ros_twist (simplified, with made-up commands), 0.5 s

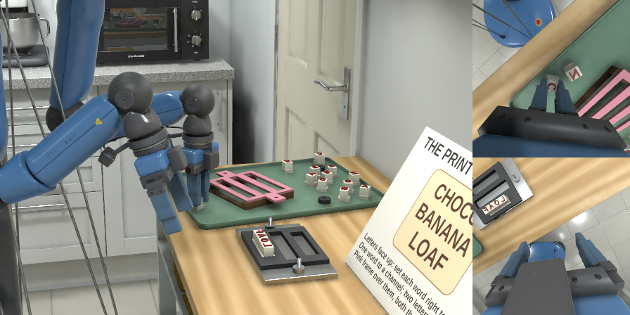R 404 -158 149, 34 6 -94, 17 -99 0, 94. L 307 220 31, 0 0 -100, 29 96 0, 19. Base. Camera 866 -1338 661, -28 91 -31, 96 29 0

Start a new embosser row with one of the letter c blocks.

right_twist: {linear: {x: 0.000, y: 0.000, z: 0.000}, angular: {x: 0.00, y: 0.00, z: 0.00}}
right_gripper: {position: 0.094}
left_twist: {linear: {x: 0.004, y: -0.002, z: 0.069}, angular: {x: 0.00, y: -0.08, z: 0.02}}
left_gripper: {position: 0.000}
cmd_vel: {linear: {x: 0.000, y: 0.000}, angular: {z: 0.000}}
